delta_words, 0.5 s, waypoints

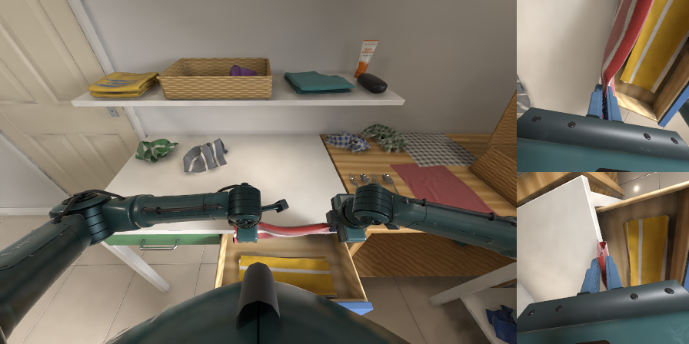R 219 480 285, 1 94 34, 0 34 -94, 11. L -28 481 286, -1 94 34, 2 34 -94, 4. Base. Head 0 43. Camera 1403, 0 68 73, 100 0 0

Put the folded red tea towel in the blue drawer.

R right 4 down 16 near 9 tipnear 13 close 6 L right 5 down 16 near 9 tipnear 13 open 1 B500500500 E501499
